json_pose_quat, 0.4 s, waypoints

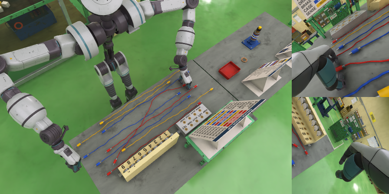R 578 -652 324, 20 -38 -90, 94 34 7, 13, tips 21 34 153, 23 81 155, 9 54 93. L 453 394 0, 0 0 -100, -100 1 0, 21, tips 24 -29 133, 25 -88 135, 9 -54 88. Base. Camera 1021 -468 1580, -38 30 -88, 62 78 0
{"right": {"position": [0.578, -0.652, 0.324], "rotation": [0.196, 0.566, 0.795, -0.097], "gripper": 0.013, "thumb": [0.021, 0.034, 0.153], "index": [0.023, 0.081, 0.155], "middle": [0.009, 0.054, 0.093]}, "left": {"position": [0.453, 0.394, 0.000], "rotation": [0.002, 0.703, -0.711, 0.001], "gripper": 0.021, "thumb": [0.024, -0.029, 0.133], "index": [0.025, -0.088, 0.135], "middle": [0.009, -0.054, 0.088]}, "base": [0.000, 0.000, 0.000]}

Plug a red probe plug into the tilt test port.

{"right": {"position": [0.578, -0.652, 0.323], "rotation": [0.201, 0.570, 0.791, -0.094], "gripper": 0.014, "thumb": [0.022, 0.034, 0.154], "index": [0.023, 0.082, 0.155], "middle": [0.009, 0.055, 0.093]}, "left": {"position": [0.453, 0.395, 0.045], "gripper": 0.023, "index": [0.025, -0.091, 0.135], "middle": [0.009, -0.054, 0.093]}, "base": [-0.001, 0.000, 0.000]}
